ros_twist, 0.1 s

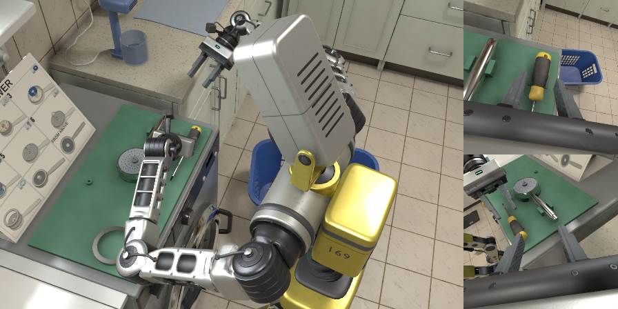R 503 -332 996, 25 81 -54, 96 -30 0, 54. L 450 -158 926, 12 -76 -64, -99 -15 0, 44. Base. Camera -58 604 1996, 26 -57 -78, -89 -46 3

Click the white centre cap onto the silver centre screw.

right_twist: {linear: {x: 0.000, y: 0.000, z: 0.000}, angular: {x: 0.00, y: 0.00, z: 0.00}}
right_gripper: {position: 0.054}
left_twist: {linear: {x: -0.004, y: 0.212, z: 0.031}, angular: {x: -0.03, y: -0.05, z: 0.31}}
left_gripper: {position: 0.044}
cmd_vel: {linear: {x: 0.000, y: 0.000}, angular: {z: 0.00}}
